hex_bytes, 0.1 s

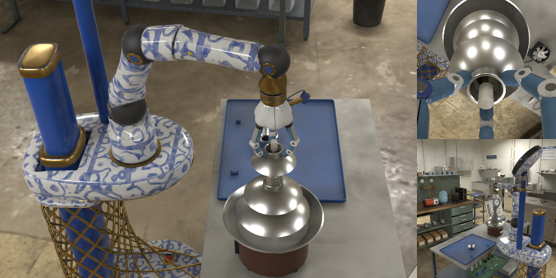R 100 950 1085, 1 100 1, 0 1 -100, 40, tips 0 -28 146, 24 14 146, -23 13 146. Base. Camera 2123, -4 64 77, 100 6 0

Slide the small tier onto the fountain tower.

800800800800800800D30800800800800800800800800800800800800
